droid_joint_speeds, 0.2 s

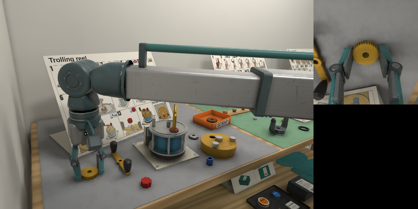R joints 38 91 223 223 0 -91 52, 762 -560 16, 0 0 -100, 100 0 0, 41. Torso joints 566. Base. Camera 846 -104 336, -48 -82 -32, -87 50 3

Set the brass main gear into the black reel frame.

[0.00, 0.01, 0.000, 0.000, 0.00, -0.01, 0.00, 0.65, 0.000, 0.000, 0.000, 0.00]
